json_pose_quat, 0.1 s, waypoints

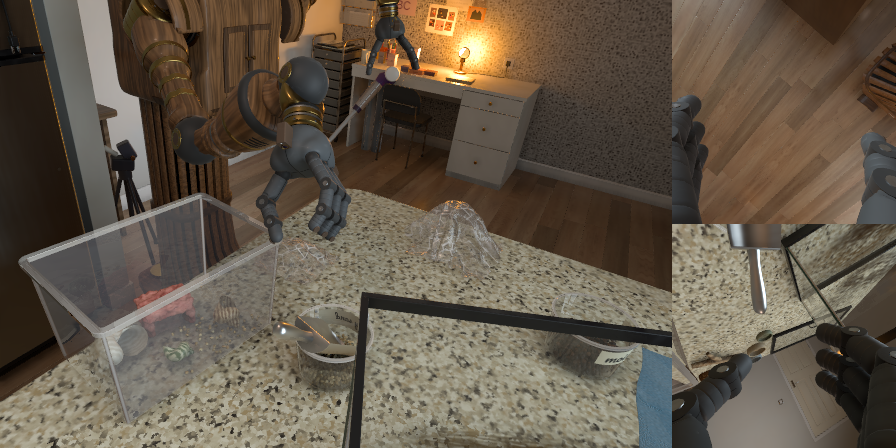R 733 -572 271, 44 -62 -65, 89 22 39, 53, tips 0 -37 145, 23 34 146, 0 34 146, -23 34 147. L 425 372 310, 25 -5 -97, -80 -57 -18, 126, tips 0 76 145, 23 -74 147, 0 -74 147, -23 -74 147. Camera 1025 -1008 585, -41 76 -50, 85 52 8
{"right": {"position": [0.733, -0.572, 0.271], "rotation": [0.412, 0.618, 0.664, -0.087], "gripper": 0.053, "thumb": [0.000, -0.037, 0.145], "index": [0.023, 0.034, 0.146], "middle": [0.000, 0.034, 0.146], "ring": [-0.023, 0.034, 0.147]}, "left": {"position": [0.425, 0.372, 0.310], "rotation": [0.037, -0.877, 0.463, -0.125], "gripper": 0.126, "thumb": [0.000, 0.076, 0.145], "index": [0.023, -0.074, 0.147], "middle": [0.000, -0.074, 0.147], "ring": [-0.023, -0.074, 0.147]}}

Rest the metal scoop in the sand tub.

{"done": true}
